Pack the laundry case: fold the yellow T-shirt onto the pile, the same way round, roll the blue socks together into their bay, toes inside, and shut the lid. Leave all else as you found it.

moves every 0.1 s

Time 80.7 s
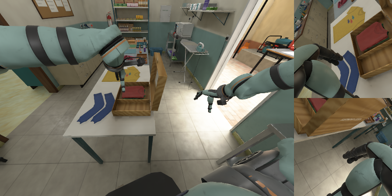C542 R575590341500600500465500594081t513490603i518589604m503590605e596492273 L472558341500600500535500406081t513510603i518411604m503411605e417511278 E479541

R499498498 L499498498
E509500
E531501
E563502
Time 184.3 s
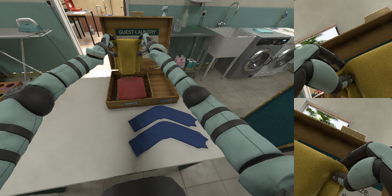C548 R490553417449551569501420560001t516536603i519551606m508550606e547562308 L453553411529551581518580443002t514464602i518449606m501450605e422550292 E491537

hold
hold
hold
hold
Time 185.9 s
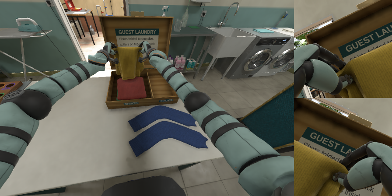C548 R491564414450557565499425566002t516536603i519551606m508550606e551569307 L453564408529557577518576437002t514464602i518449606m501450605e418553290 E491537

R503515483496500498500 L503514483495501501500
R502515481496499498500 L503514481495501500500
R502516479496499498500e514514494 L503515480495500500500
R503515479496499498500e514514494 L503516479495500501500
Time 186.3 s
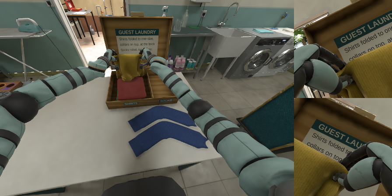C548 R492572406452563561496429570002t516536603i519550606m508550606e557578304 L454572400529563572517571432002t514464602i518449606m501450605e411553288 E491537

R504515479496499498500e512515493 L503515478495501501500
R504515478496499498500 L503515478495501501500
R503514478496499498500 L503514478496501501500
R503514480496500498500 L503513480496500501500
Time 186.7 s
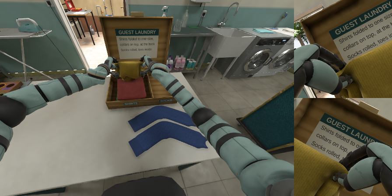C548 R494580397453568557494433574002t515536603i519550606m508550606e562585300 L455580391529568568515567427002t514464602i518449606m501450605e404554284 E491537

R502513481496500498500 L503513481495500500500
R502513482495499498500 L503513482495501501500
R503512484495499497500 L503512483495501502500
R503512484495500497500 L503512484494500502500e497495499
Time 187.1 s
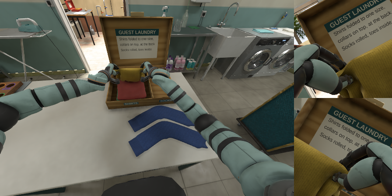C548 R495586389456573552491439579002t515536603i519550606m508550606e565590297 L457586383528573563514562422002t514464602i518449606m501451605e400554282 E491537

R503512483495500497500 L503512484494500501500t505466477e498494499
R502511483495500497500 L503511483494500501500
R502511483495500496500 L502511483494500502500
R502511483495500496500 L502512483494500502500
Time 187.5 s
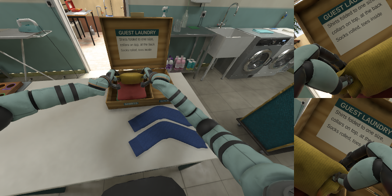C547 R495592383459578547489445583002t515536603i519550606m508550606e567594294 L458592377526578557513556418002t514464602i518449606m501451605e398553281 E491537

R502511484496500497500 L503510484494500502500
R502510485496500497500 L503510485495500502500
R503510485495500497500 L503510485495500502500
R502509485495499497500e505502499 L503509485494500501500
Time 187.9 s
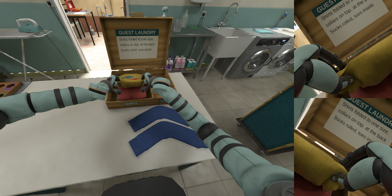C547 R496597376463583542486451586002t515536603i519550606m508550606e569598291 L458597370524583550511549414002t514465603i518449606m501451605e397553280 E491537

R502509485495499496500e504501499 L503508485494500501500
R502508486495500496500e501502498 L502508486494500502500
R501507487495500497500 L502507487495500502500
R501507487496500497500 L502507487495500503500
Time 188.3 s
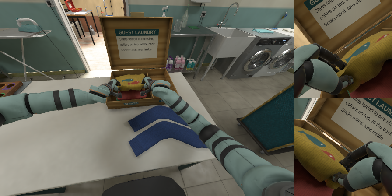C548 R497602369468588534483459590002t515535603i519550606m508550606e570599289 L460602363521588542510541409002t514465603i518449606m501451605e396552279 E491537

R502507488496501496500 L502507488494499503500
R502506489495501496500 L502505489495499502500e504494503
R501504490496500496500 L502504490496500502500
R501503492497500497500 L502503492496500502500
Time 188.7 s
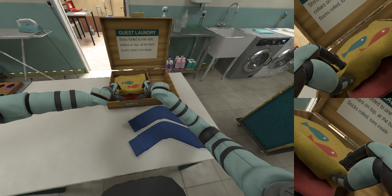C547 R498606365474592529482466592002t515535603i519549605m508550606e570600288 L460606359518592536509535407002t514465603i518449606m501451605e397550280 E491537

R501502495498500498500 L502502494497500502500
L501500497498500501500
R500498498
hold
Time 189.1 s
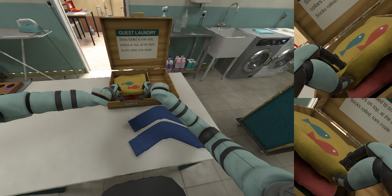C547 R498607363475593527481468593002t515535603i519549605m508550606e570600288 L460607358516593533508532406003t514465603i518449606m501451605e397549280 E491537

hold
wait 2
R500499500 L500499499
L500500501
R500498500
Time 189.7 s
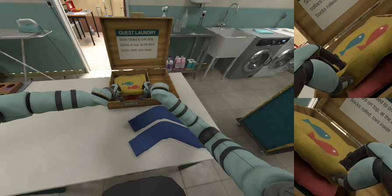C547 R498607364475593527481468593002t515535603i519549605m508550606e570600288 L460607358516593533508532406002t514465603i518449606m501451605e397550281 E491537

hold
hold
L500498499
R500496500500500501500 L500496500500500498500
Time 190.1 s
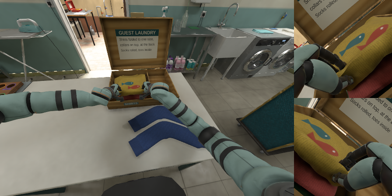C547 R498607364475593527481468593002t515535603i519549605m508550606e570600288 L460607358517593533508532406002t514465603i518449606m501451605e397550281 E491537

R500493501500499503500 L500493501501501497500
R501490502499498505500 L500490502501501496500
R501488503499498506500 L500487503501502494500
R500486504500498507500 L499485504502503493500
